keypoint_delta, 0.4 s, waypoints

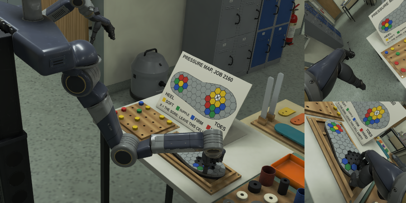R 261 952 1195, -1 100 2, 30 -2 95, 18, tips 17 23 107, 17 68 109, 7 45 64, -10 42 57, -22 41 52. L -191 676 1750, 0 100 0, -76 0 -64, 96, tips 15 12 123, 21 -106 124, 4 -106 125, -13 -107 122, -28 -104 102. Base. Camera 1846, 3 49 87, 100 -6 0

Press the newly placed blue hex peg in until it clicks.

R495511487502499491504500499t500498499i500505499m500499509r500498507l500498505 L500500500500500500500500500 B500500500
